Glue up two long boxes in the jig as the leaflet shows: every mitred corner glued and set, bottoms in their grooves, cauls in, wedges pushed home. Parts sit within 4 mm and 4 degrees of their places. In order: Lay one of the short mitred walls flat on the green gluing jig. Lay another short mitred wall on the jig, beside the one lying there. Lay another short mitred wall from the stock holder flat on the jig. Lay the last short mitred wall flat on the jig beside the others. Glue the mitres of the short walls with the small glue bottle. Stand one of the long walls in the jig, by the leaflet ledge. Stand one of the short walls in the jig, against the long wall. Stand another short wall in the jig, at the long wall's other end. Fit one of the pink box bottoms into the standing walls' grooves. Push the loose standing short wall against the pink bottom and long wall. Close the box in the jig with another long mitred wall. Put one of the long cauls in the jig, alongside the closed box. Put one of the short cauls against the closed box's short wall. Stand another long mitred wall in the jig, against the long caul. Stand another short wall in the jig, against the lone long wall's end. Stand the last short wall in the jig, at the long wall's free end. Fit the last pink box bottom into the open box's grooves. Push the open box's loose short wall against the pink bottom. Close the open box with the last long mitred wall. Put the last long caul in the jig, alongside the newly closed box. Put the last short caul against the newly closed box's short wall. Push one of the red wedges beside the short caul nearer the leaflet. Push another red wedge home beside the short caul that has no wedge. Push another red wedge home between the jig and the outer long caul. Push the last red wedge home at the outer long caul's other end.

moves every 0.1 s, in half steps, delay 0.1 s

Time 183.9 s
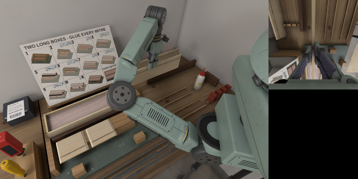C545 R517615407499600501549501413007e484592328

R430502405e487500387
R426502405e494502386
R423500410e504498391
R420502413e511502397
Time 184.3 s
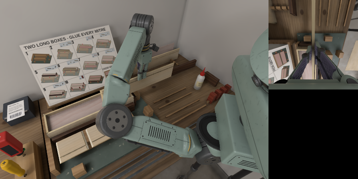C545 R502615387500600501549501413007e483593305

R417504415e512506407
R416502417e519500413
R411504421e523498422
R410506426e530490428
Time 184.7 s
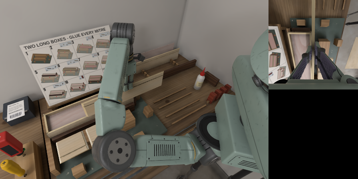C545 R485616370500600500549500413007e486593286

R407510429e524500441
R406512432
R411520439e511512463
R418528446e515500468
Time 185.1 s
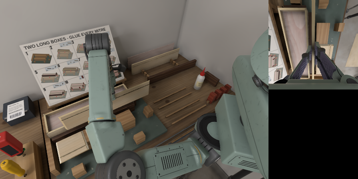C545 R466618355500600501549500413007e490595276

R445522466e512496480
R475510486
R493502498
hold
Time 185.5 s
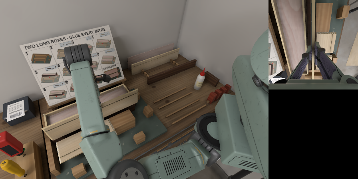C545 R456622349500600500549500413007e491594273

hold
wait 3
R500538500
R498576501
R497596499
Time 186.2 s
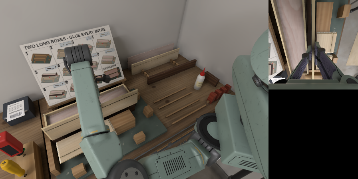C545 R456627349499600500549500413007e491598271

R496590500502500499500
R495556504504500500500
R490526508505500502500
R487506505
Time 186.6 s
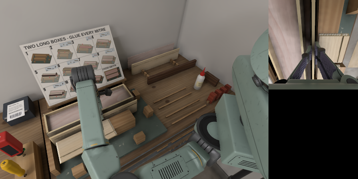C545 R455642350500600502549502413007e489605269

R486500497
R490500496
hold
hold
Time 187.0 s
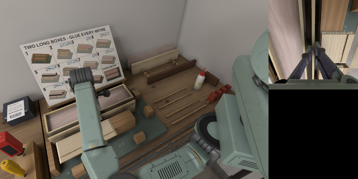C545 R453642350499600502549502413007e489605269

R497500497500500500510
R497500497500500500509
hold
R500500500
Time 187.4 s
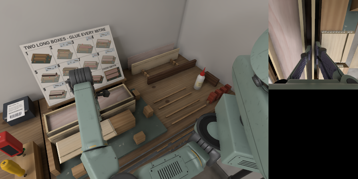C545 R453642349499600502550502413016e489605269

hold
hold
hold
R500464500503498501500
R499430496503490501518
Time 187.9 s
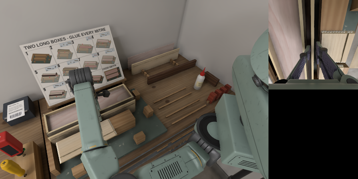C545 R453640350499600503550503413016e489605269

R496422484508466503500
R493446473514442503500
R489476461518428502500
R490496459522422500500
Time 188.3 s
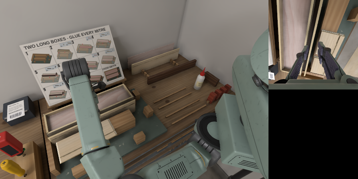C545 R451629344494599512581512442034e495599264

R491506461523422499500
R491508461525422497500
R488508459526422494500
R488508459527424492500
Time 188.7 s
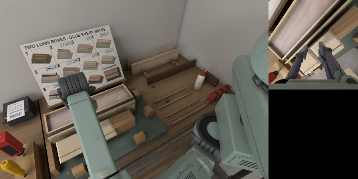C545 R450630336488597522598515489034e504601252

R490508459528422489500
R491508461529426486500
R491508461532426483500
R490508459534426482500
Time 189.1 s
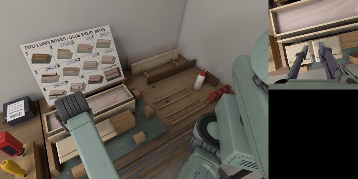C545 R447632328481592534590503543034e514604242

R490508459533428480500
R491508461534428478500
R492510462535430475500
R491510461537432474500e553512470
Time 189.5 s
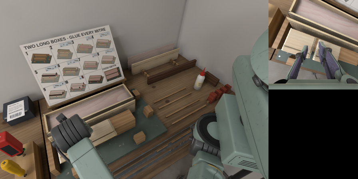C545 R446633320475586544556476579034e524608234

R488510459540434471500
R490508459541434469500
R490510459541436467500
R490512459541438467500
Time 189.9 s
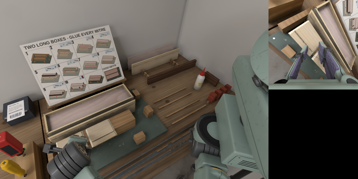C545 R443636311468577556501441581034e534611229

R492516462541444467500
R490518465539450467500
R493512477525466477500
R497504488513484489500
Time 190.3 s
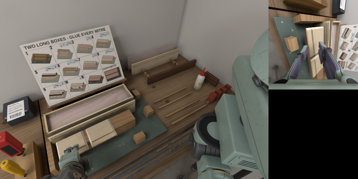C545 R442638305465570562467429562034e541615226

hold
hold
hold
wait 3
R491516514
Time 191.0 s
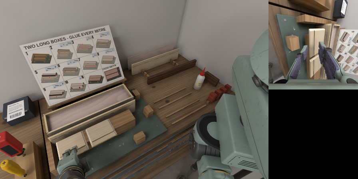C545 R442638304465570562465428560034e542615226

R484530526
R482534531
R486528525
R491516516
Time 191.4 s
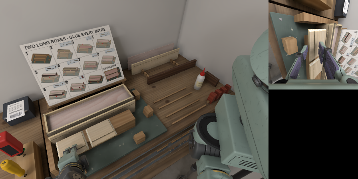C545 R439644309465570563465428560034e537617227

R496508506
R498502501501498502500
hold
hold
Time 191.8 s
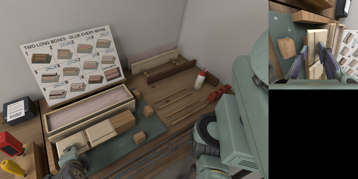C545 R438646311464569562465428560034e537617227

R500500500500500500466
hold
hold
hold
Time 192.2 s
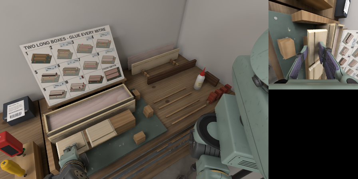C545 R438645311464569563465428560025e537617227

hold
hold
hold
hold
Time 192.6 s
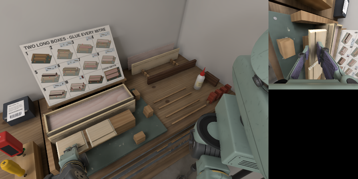C545 R438645311463568563466427559022e537618227

hold
hold
R499500503491500495500
R498488505486500493500
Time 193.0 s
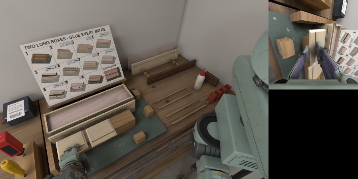C545 R438644310463568564466426558020e537618227

R494472511483500490500
R488458520478500487500
R481442533474500484500
R476434542468500480500e421410568
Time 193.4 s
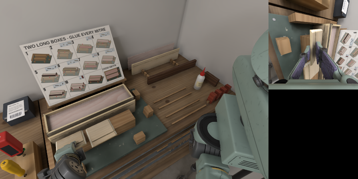C545 R436636313467575557462434565013e530604233

R480440536453500474500e400420589
R487448520440504468500e389436604
R485456506447530485500e411460589
R478466494460558503500e439484563
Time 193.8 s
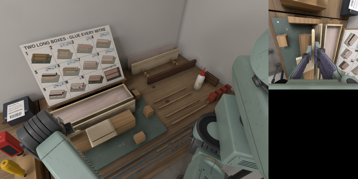C545 R433624319483594530456466583006e511592250

R474476484471574509500e459498542
R473478487476580510500
R473478487477580507500
R473478487477582507500
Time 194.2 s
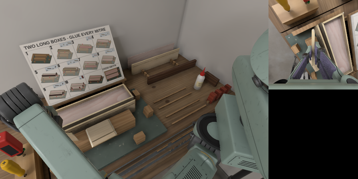C545 R428619316490598517507483598006e502592259

R475478486478580504500
R475482486479582502500
R473498487480580499500
R473520487482576498500
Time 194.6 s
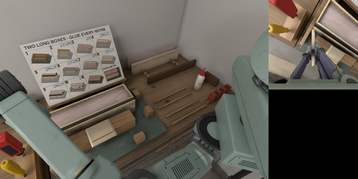C545 R422615313496600507561497579006e496591269

R481560490487558499500
R489594494492540497500
R494608496497520497500
R497600497500510500500
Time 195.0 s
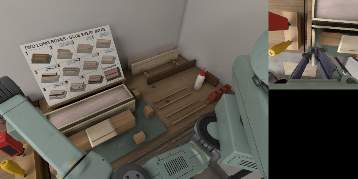C545 R419629311499600500586501552006e493599267

R500564500
R500528500
R501508502
R500502500
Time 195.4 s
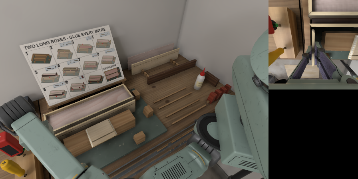C545 R419640311498600500587501549006e493603264

hold
hold
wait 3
R494510500
R490520502
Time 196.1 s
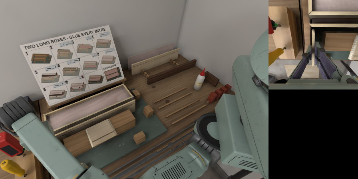C545 R418641311498600500587502550006e493604264

R490520502
R494512502498500501500
hold
hold
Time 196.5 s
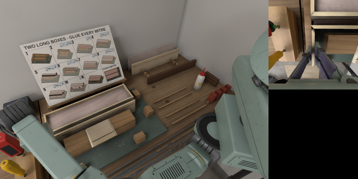C545 R417644311498600499587502550006e492605265

hold
R500500500500500500510
R500500500500500500506
hold
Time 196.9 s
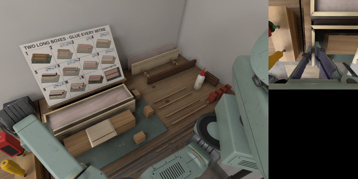C545 R417644311498600499587502550012e492605265

hold
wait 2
R500500500500500500487
hold
hold
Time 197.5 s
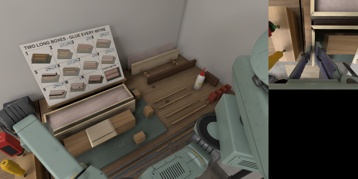C545 R417644311498600499587502550007e492605265

hold
hold
hold
hold
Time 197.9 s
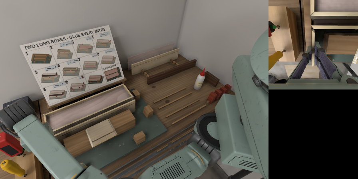C545 R417644311498600499587502550006e492605265

hold
R495500504
R490500508
R490500508
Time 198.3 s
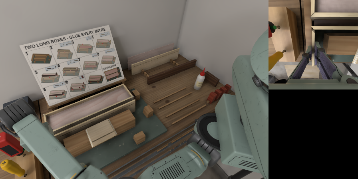C545 R416644312498600499587502550006e491605266

R494500507
R498500505
R498502505
hold
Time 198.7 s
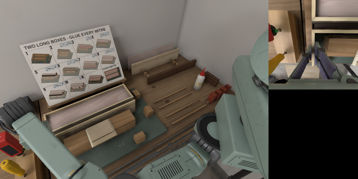C545 R415644313498600499587502550006e490605267

hold
hold
R500500500
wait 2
R500500500500500500510
R500500500500500500508
hold
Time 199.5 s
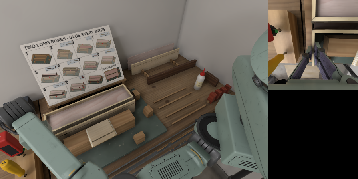C545 R415644313498600499587502550008e490605267

R500500500
hold
hold
R500458500
R504418500503504501519
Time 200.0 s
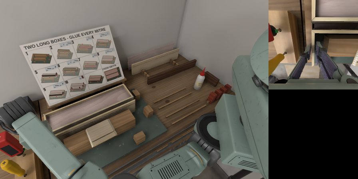C545 R415644313499600499587502550015e490604268

R523404504509518505500
R543432505514534509500
R559472507519550516500
R572502508521560522500
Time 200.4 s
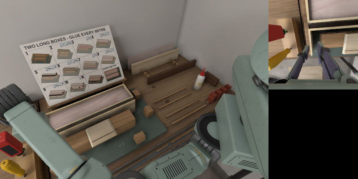C545 R422627314492599508595505530034e496599261

R579518509523564525500
R579520509522564528500
R580522511519566531500
R579522509518562534500
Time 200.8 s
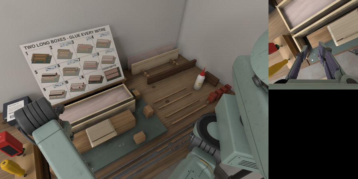C545 R437631316482595526598521493034e509613243

R579520509517560536500
R582520511514560542500
R580520511511558545500
R580522511510556546500
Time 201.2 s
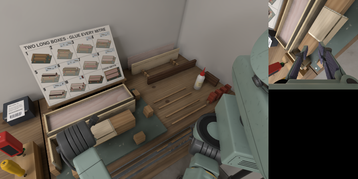C545 R453634318471585545577548458034e522633232

R577520510510552546500
R570518509507546545500
R545512506505530530500
R523506504503516514500
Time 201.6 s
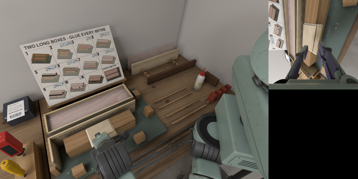C545 R468638320463571560540570441034e534654230

R507502502501506504500
hold
hold
hold
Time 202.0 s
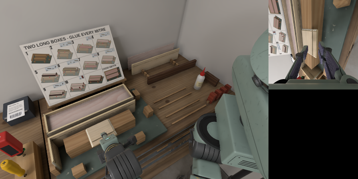C545 R469639320464569562535572440034e535656230

hold
hold
R490514513
R482528526
R480534532
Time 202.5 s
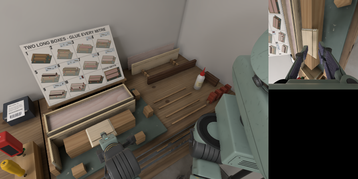C545 R467641323464569562535572440034e533657231

R486528525
R493518514
R496508506
hold
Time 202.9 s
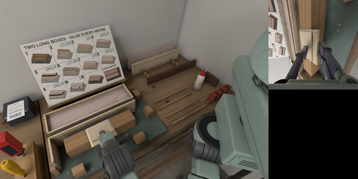C545 R465645326464569562535572440034e532659232

hold
R500500500500500500466
hold
hold
